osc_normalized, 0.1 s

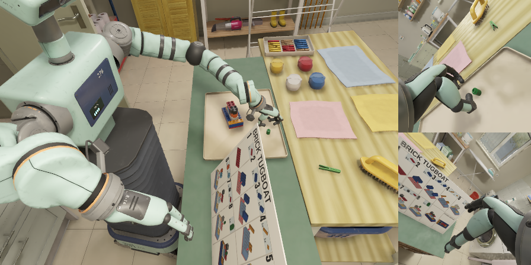R 430 -363 352, -1 0 -100, 100 0 -1, 81, tips 13 -10 103, 18 89 104, 3 90 105. L 631 190 47, -1 0 -100, -96 -28 0, 18, tips 14 -19 91, 14 -61 91, 5 -37 62. Base. Camera 570 -484 748, -23 64 -74, 97 22 -11

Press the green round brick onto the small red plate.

[0.000, 0.000, 0.000, 0.000, 0.000, 0.000, -1.00, 0.000, 0.000, 0.000, 0.000, 0.000, 0.000, 0.000, 0.000, 0.000, 0.001, 0.001, -0.012, 0.000, 0.000, 0.000, 0.56, 0.000, 0.000, 0.000, 0.000, 0.000, 0.000, 0.000, 0.000, 0.000, 0.000, 0.000, 0.000]
